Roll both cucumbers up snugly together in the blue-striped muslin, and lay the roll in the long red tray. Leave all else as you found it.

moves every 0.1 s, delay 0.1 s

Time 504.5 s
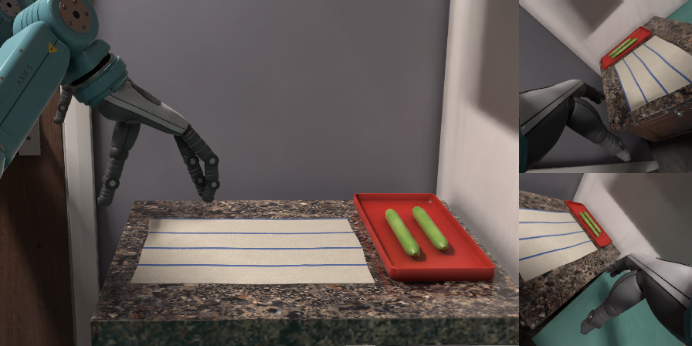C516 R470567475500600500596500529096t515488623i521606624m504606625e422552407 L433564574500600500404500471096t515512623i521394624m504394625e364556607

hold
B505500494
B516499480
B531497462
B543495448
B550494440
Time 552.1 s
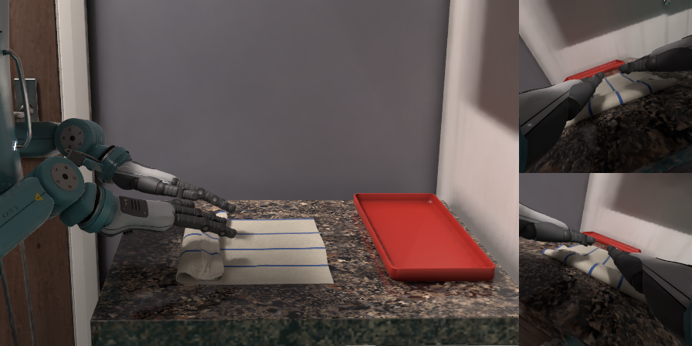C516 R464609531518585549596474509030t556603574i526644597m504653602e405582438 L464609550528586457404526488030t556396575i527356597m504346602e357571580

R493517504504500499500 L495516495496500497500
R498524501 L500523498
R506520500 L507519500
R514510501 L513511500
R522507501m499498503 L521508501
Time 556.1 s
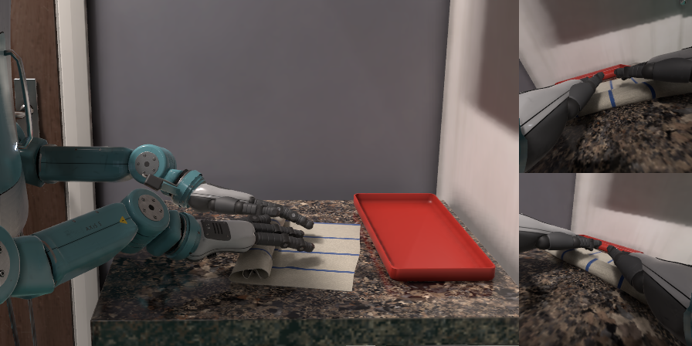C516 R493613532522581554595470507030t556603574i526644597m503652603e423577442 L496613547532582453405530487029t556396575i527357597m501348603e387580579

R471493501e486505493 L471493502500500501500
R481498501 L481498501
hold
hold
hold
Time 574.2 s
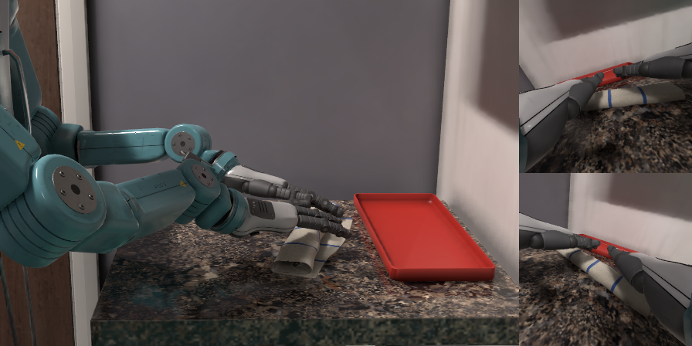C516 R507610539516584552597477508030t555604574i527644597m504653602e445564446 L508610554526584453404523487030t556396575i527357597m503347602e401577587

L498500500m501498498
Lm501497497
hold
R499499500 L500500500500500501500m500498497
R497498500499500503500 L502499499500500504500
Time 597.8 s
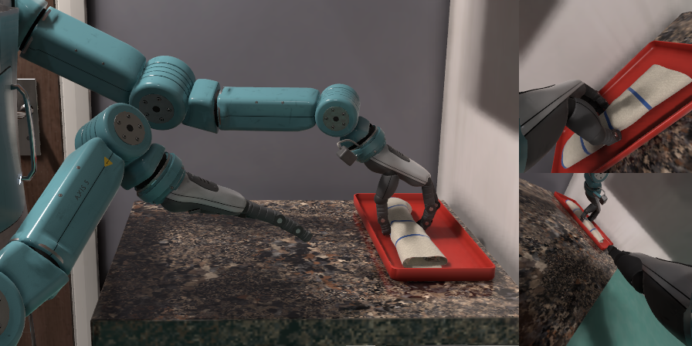C516 R490594486516599505595483525030t555604574i527644597m504653602e432580415 L560605556507600502400507496039t514485624i521432626m504431625e462554567

Lt501507500i500484500m500484500
Lt500509500i500486499
Lt500508499i500493499
hold
hold
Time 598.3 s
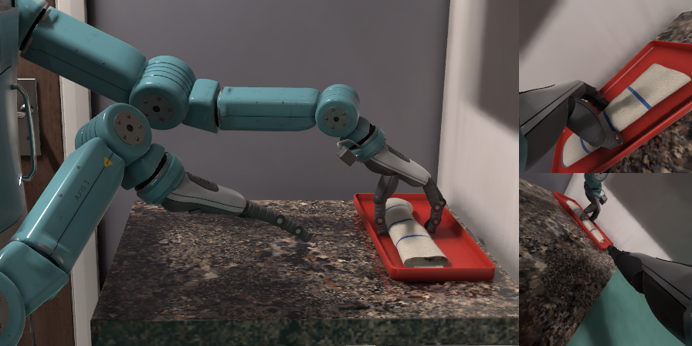C516 R490594486516599505595483525030t555604574i527644597m504653602e432580415 L560605556507600502400507496063t515493624i521414625m504415625e462554567

Lt500500501
Lt500498501i500501500
L500495500
L500487500
L499479500
L496472501
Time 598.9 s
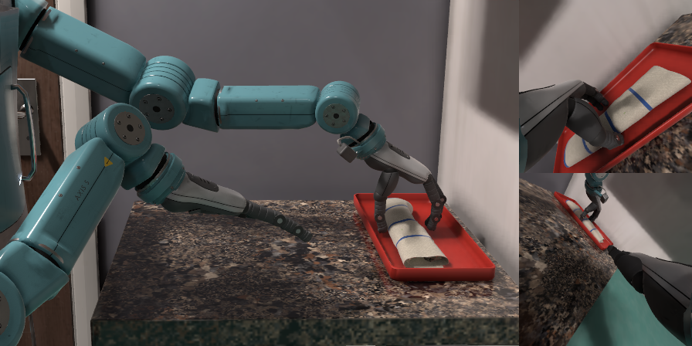C516 R490594486516599505595483525030t555604574i527644597m504653602e432580415 L560603556507600502400507496063t515492625i521415625m504414625e462554568

L489470502
L480471504
L470475505
L461479506
L456482507e477521527
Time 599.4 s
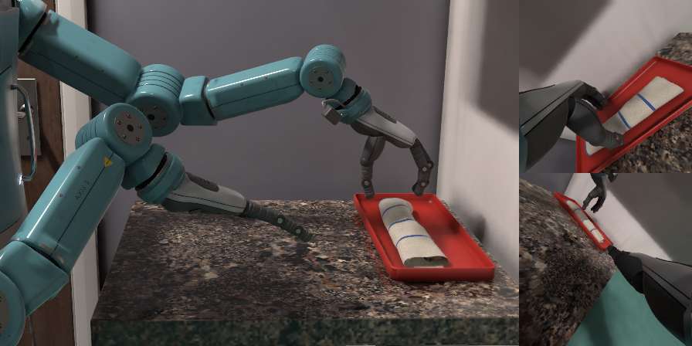C516 R490594486516599505595483525030t555604574i527644597m504653602e432580415 L553588557507600502400507496062t515492625i521415625m504414625e457559575

L454483507
L455483507
L458484507
L465486506
L474490504
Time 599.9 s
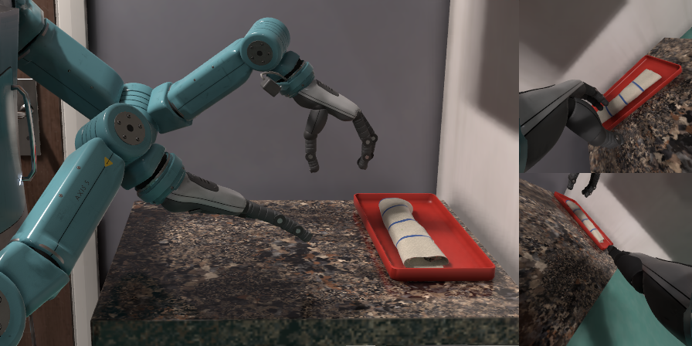C516 R490594486516599505595483525030t555604574i527644597m504653602e432581415 L530579561508600502400508496062t515492625i521415625m504414625e446568587

L485494502
L493499501
hold
L500500500
hold
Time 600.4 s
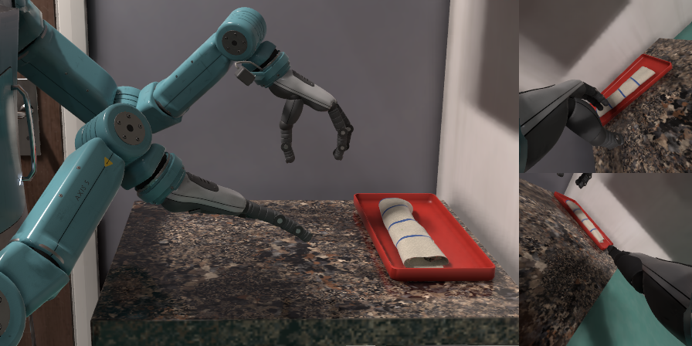C516 R490594486516599505595483525030t555604574i527644597m504653602e432581415 L523576562507600502400507496062t515492625i521415625m504414625e442570590

hold
hold
hold
hold
hold
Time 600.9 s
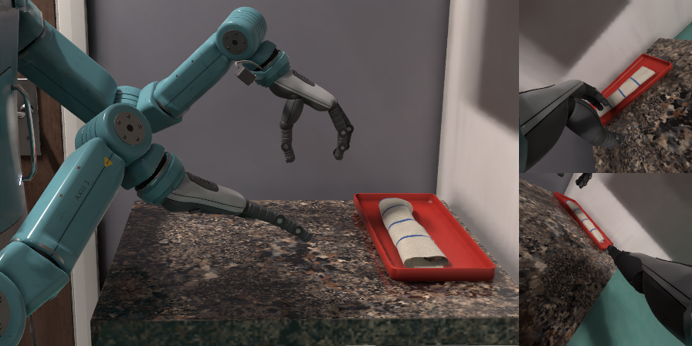C516 R490594486516599505595483525030t555604574i527644597m504653602e432581415 L523576562507600502400507496062t515492625i521415625m504414625e442570590

hold
hold
hold
hold
hold
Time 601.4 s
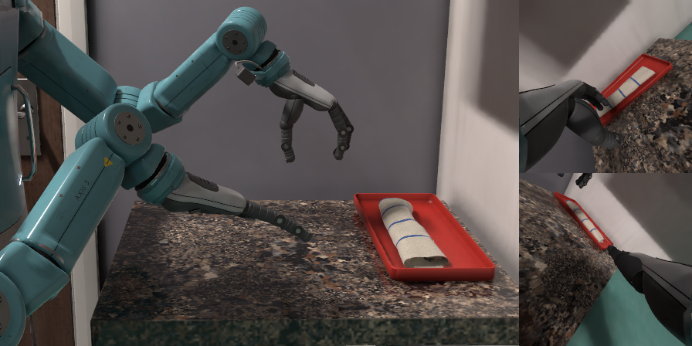C516 R490594486516599505595483525030t555604574i527644597m504653602e432581415 L523576562507600502400507496062t515492625i521415625m504414625e442570590

done
